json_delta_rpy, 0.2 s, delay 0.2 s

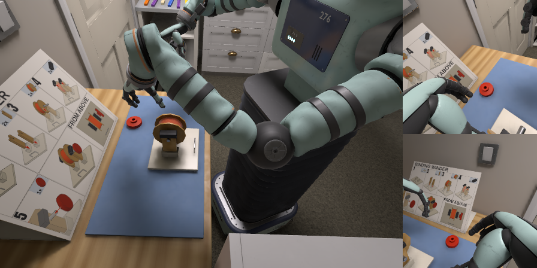R 404 -192 202, 20 57 -79, 93 -37 -3, 40, tips 13 3 105, 13 75 105, 5 37 62. L 503 -47 169, -31 -3 -95, -75 62 22, 69, tips 13 2 105, 20 -80 106, 5 -79 105. Base. Camera 540 411 548, -26 -61 -75, -93 36 4

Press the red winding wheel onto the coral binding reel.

{"right": {"position": {"x": -0.1, "y": 0.4, "z": 0.1}}, "left": {"position": {"x": 15.7, "y": -30.7, "z": -36.1}, "rotation": {"roll": -0.3, "pitch": -6.0, "yaw": 1.1}, "grip": 0.58, "thumb": {"thumb_x": 0.5, "thumb_y": -6.1, "thumb_z": -0.4}, "index": {"index_x": 0.5, "index_y": 3.1, "index_z": 0.0}, "middle": {"middle_x": 0.0, "middle_y": 2.3, "middle_z": -0.5}}}
